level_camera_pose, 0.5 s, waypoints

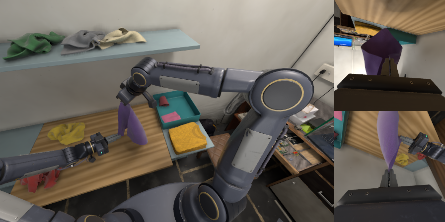R -183 362 398, -54 79 30, -49 -1 -87, 2. L -269 588 357, 72 27 64, -66 0 75, 2. Base. Camera 1572, 0 73 68, 100 0 0
R454591349446579530451499413002 L433647339572527564434500575002 B500500500

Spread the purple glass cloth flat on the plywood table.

R458593349444578526458500409000 L429645337572538558437499578000
